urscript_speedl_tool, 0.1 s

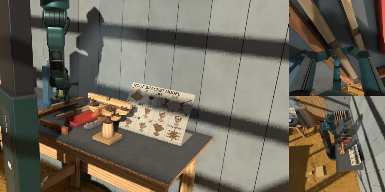R -510 619 1801, 0 100 0, -3 0 -100, 19, tips 0 -15 151, 21 12 153, -12 7 150. Base. Camera 696, 2 29 96, 100 -7 0

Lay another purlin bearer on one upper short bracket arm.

speedl(in_tool([0.005, -0.003, 0.000, 0.00, 0.00, 0.00]), a=5)
rq_move(248)
set_thumb([0.000, 0.010, -0.010])
set_index([-0.020, -0.010, -0.010])
set_middle([0.010, -0.010, -0.010])
set_base([0.000, 0.000, 0.00])
